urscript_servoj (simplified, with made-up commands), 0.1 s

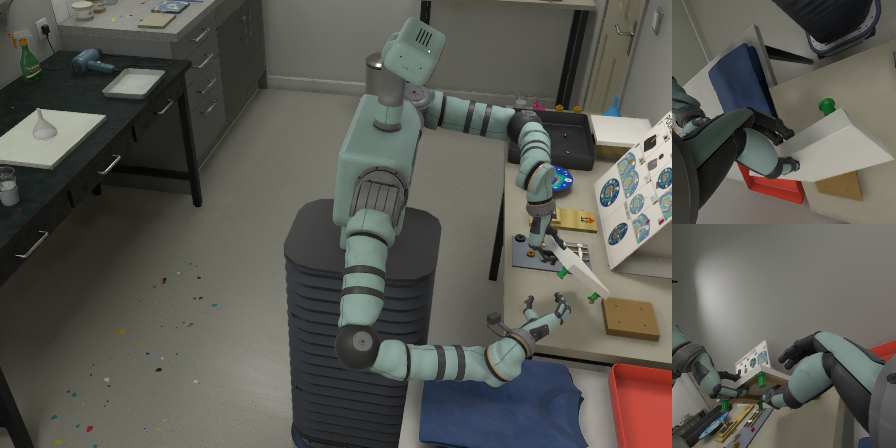R joints -2 62 -10 105 -19 46 132, 414 -269 1033, 1 100 0, 97 -1 26, 42, tips 12 12 104, 17 66 105, 3 66 105. L joints 88 20 -68 97 95 -97 -23, 452 -89 1031, 74 13 -66, 46 61 64, 13, tips 9 -23 104, 24 -45 104, 5 -52 105. Torso joints 285. Base. Camera 193 -1427 2005, -16 80 -58, 98 20 0
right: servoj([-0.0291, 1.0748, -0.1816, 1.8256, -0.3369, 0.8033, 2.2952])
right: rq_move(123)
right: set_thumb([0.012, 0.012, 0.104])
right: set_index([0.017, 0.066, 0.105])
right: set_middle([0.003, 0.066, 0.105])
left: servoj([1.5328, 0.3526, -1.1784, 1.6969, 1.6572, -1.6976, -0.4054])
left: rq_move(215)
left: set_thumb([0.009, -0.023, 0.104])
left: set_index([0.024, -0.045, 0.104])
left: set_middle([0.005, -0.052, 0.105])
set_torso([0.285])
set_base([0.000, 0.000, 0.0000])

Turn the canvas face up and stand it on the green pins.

right: servoj([-0.0299, 1.0771, -0.1789, 1.8295, -0.3351, 0.8004, 2.2975])
left: servoj([1.5227, 0.3192, -1.2439, 1.7349, 1.5842, -1.7474, -0.4300])
left: rq_move(255)
left: set_thumb([0.017, -0.053, 0.093])
left: set_index([0.017, -0.032, 0.098])
left: set_middle([0.004, -0.044, 0.102])
set_torso([0.284])
set_base([0.000, 0.000, 0.0001])
